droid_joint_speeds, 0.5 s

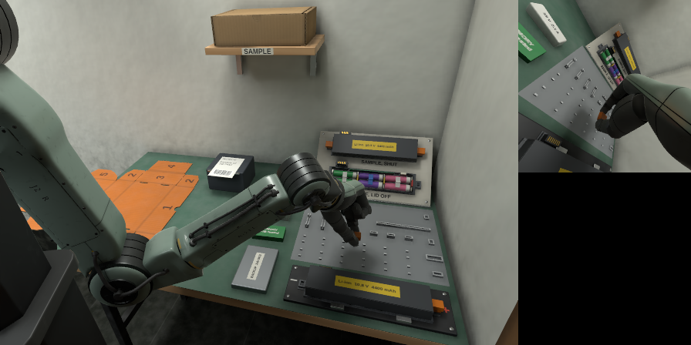R joints 86 8 111 24 -79 -65, 196 -540 77, -13 -41 -90, 90 -42 6, 4, tips 19 39 149, 21 71 150, 8 53 79, -13 50 70. Torso joints 633. Base. Camera -344 -315 578, 86 -4 -51, -9 -99 -6

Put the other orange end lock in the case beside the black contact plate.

[0.34, -0.55, 0.58, 0.21, -0.15, -0.25, 1.00, 0.000, 0.000, 0.000, 0.000, 0.000, 0.000, 0.000, 0.000, 0.000, 0.000, 0.000, 0.000, 0.000, 0.000, 0.000, 0.000]
